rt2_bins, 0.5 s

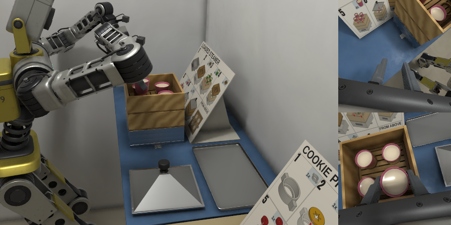R 396 -102 228, 52 -12 -85, -21 -98 0, 55. L 418 209 228, 23 -43 -87, -89 -46 -1, 34. Base. Camera 41 -1217 703, 34 83 -45, 93 -38 0

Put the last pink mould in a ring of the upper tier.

0 128 129 104 128 128 128 133 128 128 128 128 128 128 177 128 128 128
